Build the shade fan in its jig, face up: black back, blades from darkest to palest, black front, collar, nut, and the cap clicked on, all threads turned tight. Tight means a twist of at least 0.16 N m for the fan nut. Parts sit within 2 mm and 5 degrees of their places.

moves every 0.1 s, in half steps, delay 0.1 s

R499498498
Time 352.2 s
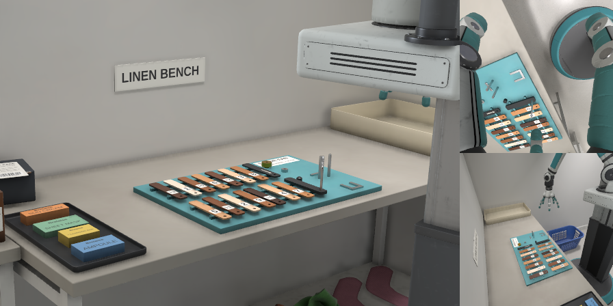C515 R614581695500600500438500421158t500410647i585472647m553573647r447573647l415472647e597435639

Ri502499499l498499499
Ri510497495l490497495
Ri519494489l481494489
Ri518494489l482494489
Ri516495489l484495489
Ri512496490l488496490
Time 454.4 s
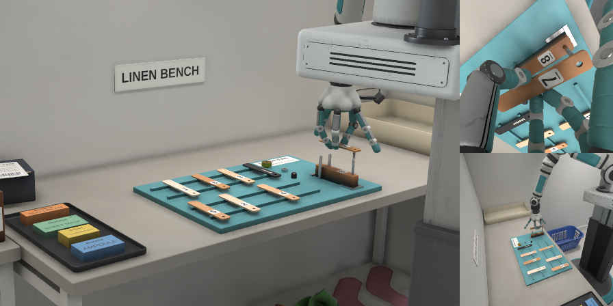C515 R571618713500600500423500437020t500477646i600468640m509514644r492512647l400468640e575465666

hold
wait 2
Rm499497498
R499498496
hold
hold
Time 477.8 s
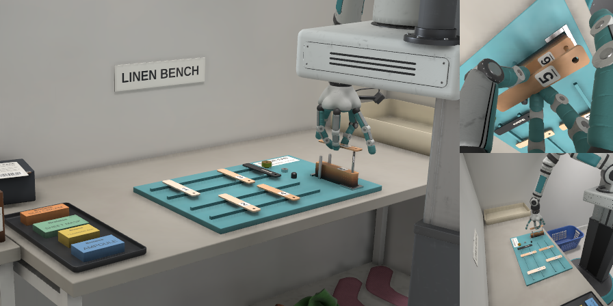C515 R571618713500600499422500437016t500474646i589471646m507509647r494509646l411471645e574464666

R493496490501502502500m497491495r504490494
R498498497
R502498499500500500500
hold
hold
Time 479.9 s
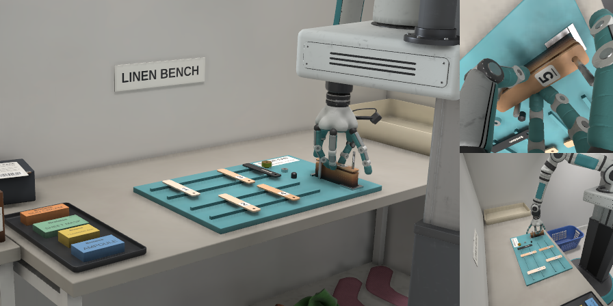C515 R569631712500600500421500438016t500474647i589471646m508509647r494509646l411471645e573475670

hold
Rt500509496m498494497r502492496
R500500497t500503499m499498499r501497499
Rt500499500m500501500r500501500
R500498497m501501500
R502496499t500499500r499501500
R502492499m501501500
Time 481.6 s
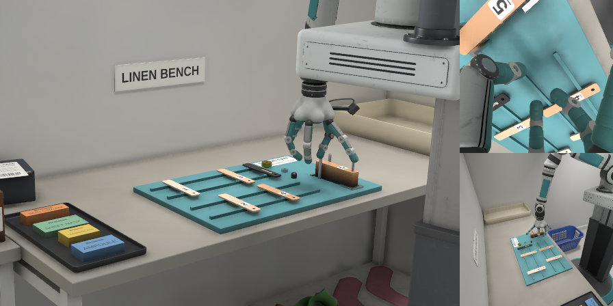C515 R549623695501600500421501438040t500469646i612464630m516521646r484522646l388464630e556465663

R431526439500498503500t500503500
R436528446t500503500
R455530461
R475528477500498500500
R490516490
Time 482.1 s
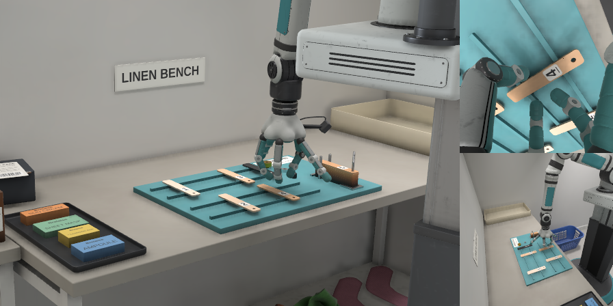C515 R533631682500600500422500437037t500473646i613463629m516521646r484522646l388463629e544471660

hold
hold
hold
hold
hold
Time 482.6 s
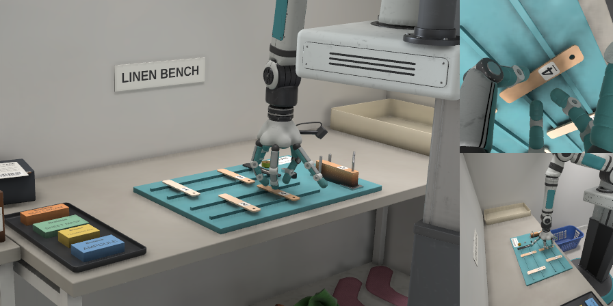C515 R532633681500600500423500437037t500473646i613463629m516521646r484522646l388463629e543471660

hold
R503500500
hold
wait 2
R500510497t500503500m499498500r502498500
R499524496t500502499m499498499r501498499
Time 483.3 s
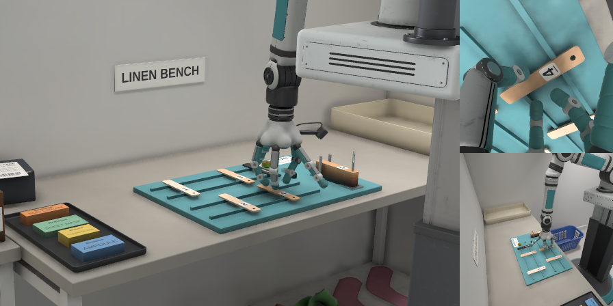C515 R532634682500600500423500437037t500474646i613463629m515521646r485521646l388463629e543472661

R499528496t500501500m500499500r500499500
R499522498t500501500m499500500r500499500
R502512499t500505499i498501501m497497499r502497499l502501502
Rt500499500i500501500m500501500r500501500l499500500
Rt500503499i499500500m498497499r502498499l501501501
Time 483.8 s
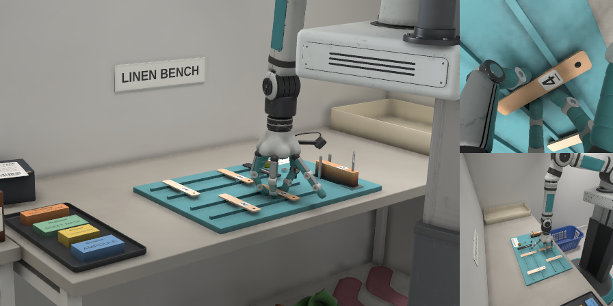C515 R532639681500600500423500437030t500478646i611464631m513519646r486519646l388464630e542477662

Rt500498501i502499498m501501501r500501501l499500499
Rt500500501i501499499m500500501
Rt500502501m499498501r501498501
Rt500504500m498497500r502497500
Rt500505500m497496500r503496500
Rt500505500m497496500r503496500
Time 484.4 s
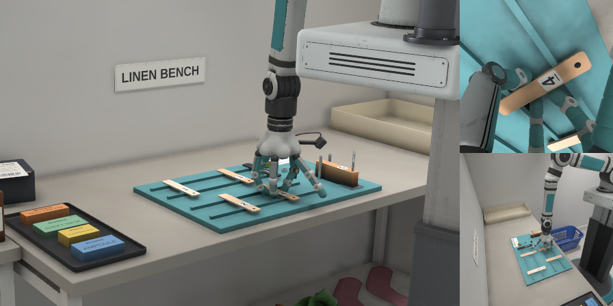C515 R532639681500600500423500437027t500479647i613463629m513518647r487518647l390465632e542477662

Rt500501500m500499500r500499500
Rt500505497i498501502m497496497r502496497l498499498
Rt500509494i494502505m495493495r504493495l501500501
R502496499t500511494m494492495r505492495l504501504
R503476500i494502505m496493496l506502505
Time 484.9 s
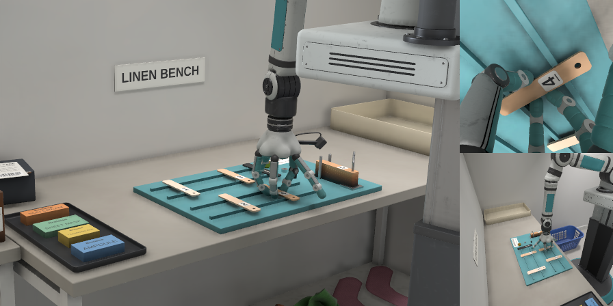C515 R532639681500600500423500437023t500481646i610464632m511516646r489516646l391465633e542477662

R509454506i494502505m496492496l507502505
R526438521i494502505m497492496l506502504
R544432534i494502504l505502504
R557434545i494502504l506502504
R565440549i494502504l506502504
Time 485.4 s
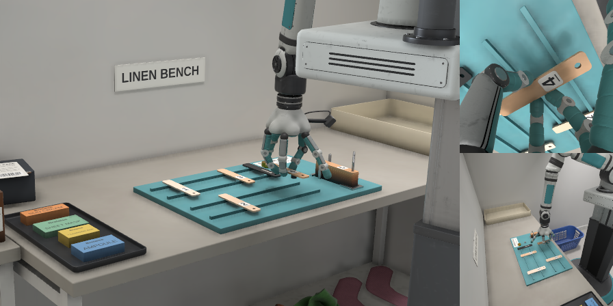C515 R540623688500600500423500437023t500481646i600467639m511516646r489516646l400468640e552463660

R568450554i493502504l502501501
R571462557i493502504l502500501
R574478561i494502503r503492497l502500501
R577490562i494502503l503501501
R575496559500502500500
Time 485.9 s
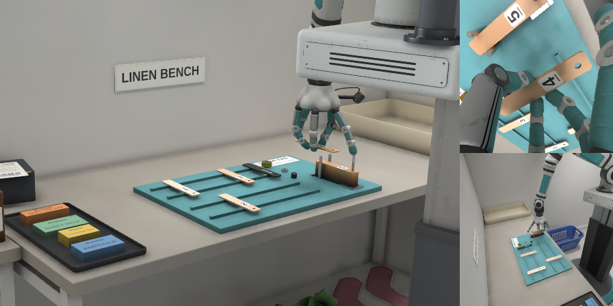C515 R560615704500600500423500437023t500481646i591470644m511516646r489516646l405469643e568460662

R566500550
R547508535m498492497r503492496l504501502
R526516518
R509512506
hold
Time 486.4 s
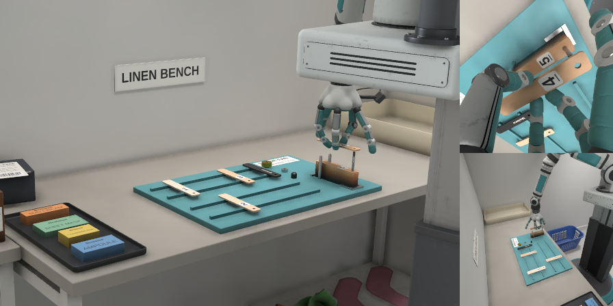C515 R571617713499600500422499437023t500481646i589471645m511516646r489516646l409470645e575464666

hold
hold
hold
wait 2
R499498496
hold
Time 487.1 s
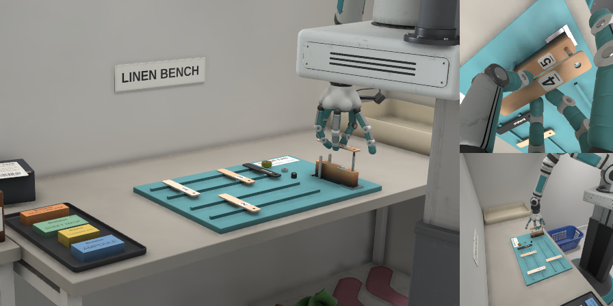C515 R571618713500600500422500437023t500481646i589471645m511516646r489516646l410471645e575464666

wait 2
R502500499
R503502498
R502506496
R500508497t500511494m498491496r502492496
hold
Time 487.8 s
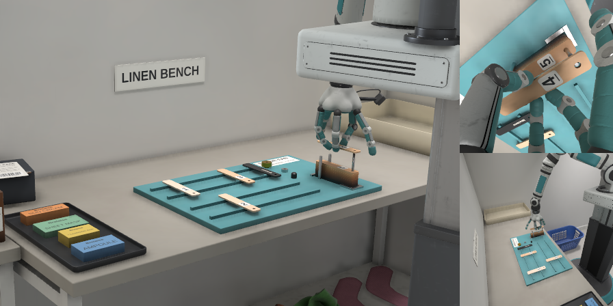C515 R571619713500600500422500437023t500481646i589471645m511516646r489516646l410471645e575466667

R500500497
hold
hold
R500520497
R500542497500502500500
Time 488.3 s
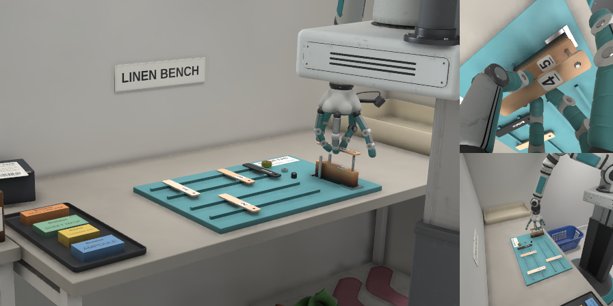C515 R571621713500600500422500437023t500480646i589471645m512515646r489516646l410471645e575467667

R500550500
R500544500
R500526497
hold
Rr501492497
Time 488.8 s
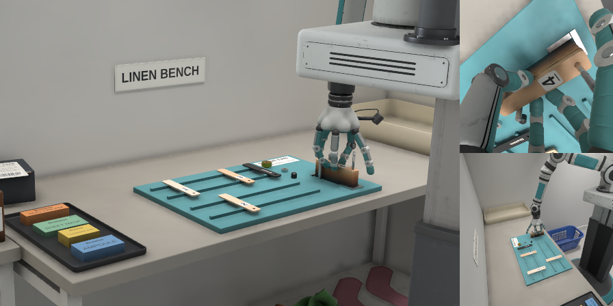C515 R571631713500600500422500438022t500481646i589471645m512515646r489516646l410471645e574475671

hold
Rt500508496m498494497r501494498
Rt500503499m499498499r500498499
R502500499t500499500m501500500r500500499
Rm501501500r500501500
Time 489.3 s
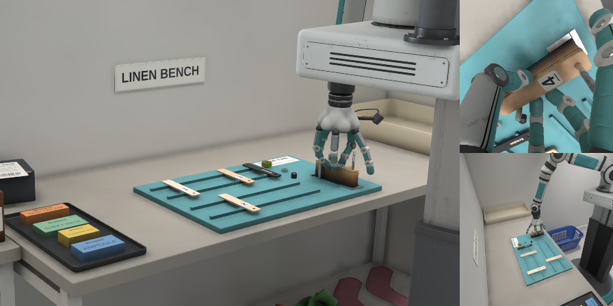C515 R571631713500600500422500438024t500479647i589471645m511516646r488516646l410471645e574475671

R500498497
R500496497t500499500m501501500r499501500
R500492497t500497500m502502500r498502500
R500480497t500494500i508498496m504505500r496505500l492498496
R496466495i513496492m503504500l487496492
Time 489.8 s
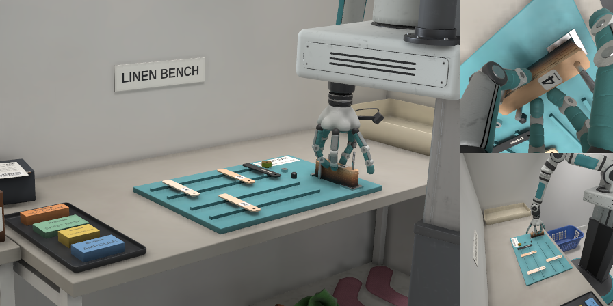C515 R571630713500600500422500438029t500477647i589471645m513518646r487518646l410471645e574475670

R477456490t500497500i513496492l487496492
R454452482i513496491l487496491
R428468475i510497493l489496491
R409488473i508497494l491497492
R401504482i506498495l494498495
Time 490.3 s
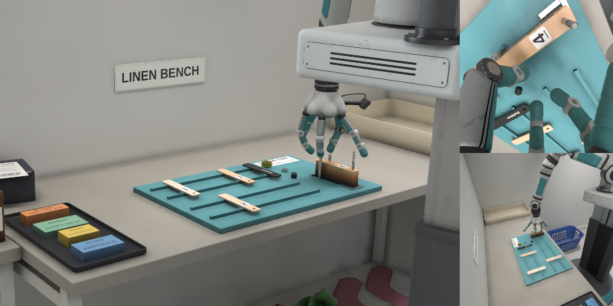C515 R556621708500600500422500438038t500473647i608465633m516521646r484522646l391464632e565466665

R401512495i505498496
R401516502500500500500
R401518505
R402520507
R400520508
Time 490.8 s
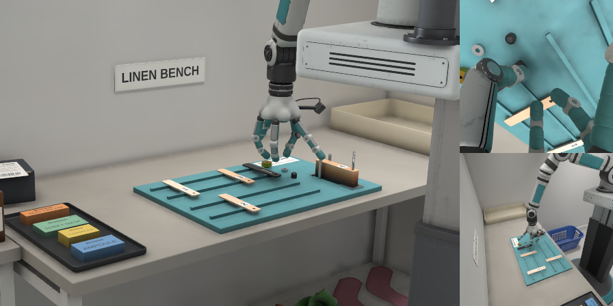C515 R531625709501600500421500438038t500473647i613463629m516521646r484522646l387463629e551471664

R402520507
R409520506
R434524505
R461526502
R484516499
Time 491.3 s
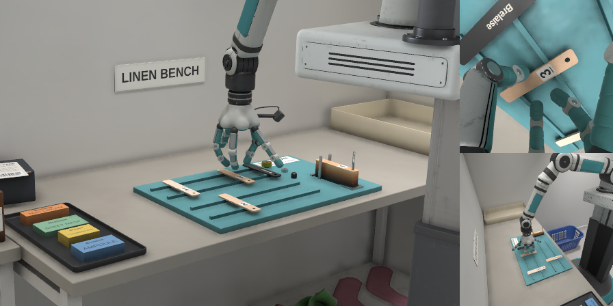C515 R508632711501600500422500438038t500473647i613463629m516521646r484522646l387463629e537485662

R497504500
hold
hold
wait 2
R503498500
hold
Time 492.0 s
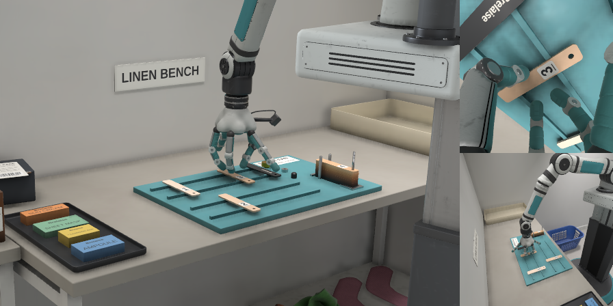C515 R507633711500600500422500438038t500473647i613463629m516521646r484522646l387463629e536486662

hold
hold
R502512499t500503500m498498500r501498500
R502524499500502500500t500503499m499499500
R502526499t500506497i498501502m497496498r503496498l502501502
R502522499t500501500i500501500m499499500r501499500l500500499
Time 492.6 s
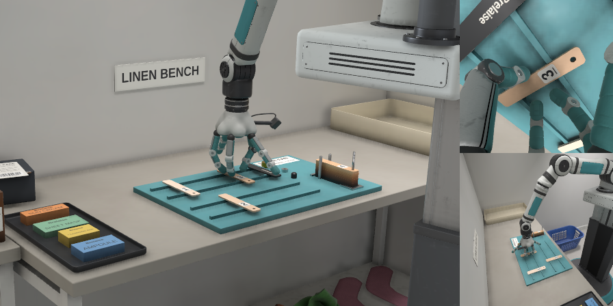C515 R507636711500600500421500439034t500475646i613463629m515520646r485521646l387463629e536490662

R502512499t500502500m499498500r501499500l500500499
Rt500504499i498500501m498497499r502497499l501501501
Rt500498501i501499499m501501501r499501501l498500499
Rt500498501m501501501r499500501
Rr499501501
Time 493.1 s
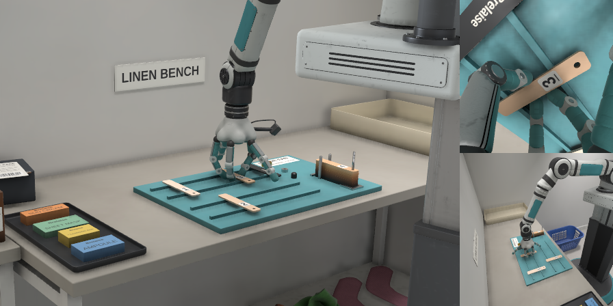C515 R507639711500600500421500439029t500478646i612464630m513518646r487519646l387464630e536491663

Rt500500501m499499500
Rt500504500m497496500r503496500
Rt500505500
Rt500505500m497496500r503496500
Rt500500499m499499500
Rt500504498i499500501m497496498r502497498l501500501
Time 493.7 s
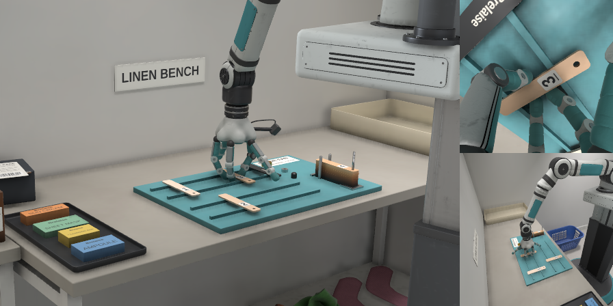C515 R507639711500600500421500439025t500479647i613463629m512516647r488517647l387464629e536491663

Rt500508495i496501503m495494496r504494496l504501503
Rt500512494i493502506m494491494r505492495l507502506
R502494499m495492495
R504476499i494502505m496492496l506502505
R513456500i494502505m497492496l506502505
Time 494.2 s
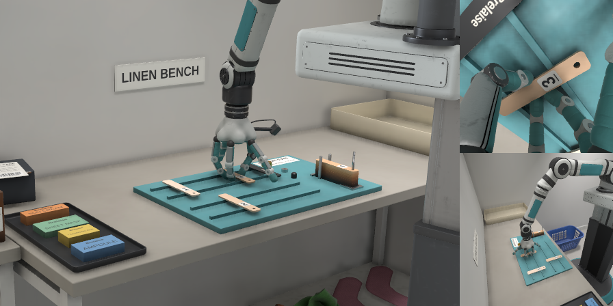C515 R507638711500600500421500439022t500480646i607465634m510515646r489516646l393466634e536489662

R538444501i494502505l506502505
R566444500i494502504l506502504
R584448501
R591454501
R593456500500498500500i496502502m498492496r503493496l504501502
